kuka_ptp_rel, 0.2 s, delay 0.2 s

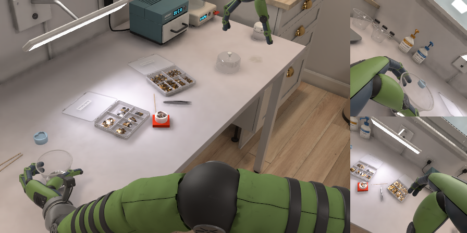R joints -13 24 -6 101 -45 26 37, 688 -210 1049, 0 0 -100, 100 0 0, 118, tips 15 -28 141, 23 110 144, 6 110 144. L joints 25 68 -2 63 -71 -40 108, 881 355 819, 47 -81 -35, -86 -50 0, 83, tips 15 9 144, 23 -89 144, 6 -88 144. Torso joints 457. Camera 247 773 1585, 44 -64 -63, -80 -60 4

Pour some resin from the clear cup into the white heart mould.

L: PTP_REL {A1 -4.91, A2 -1.52, A3 -1.55, A4 5.48, A5 10.88, A6 0.90, A7 -13.24}
L: GRIP(67.8)
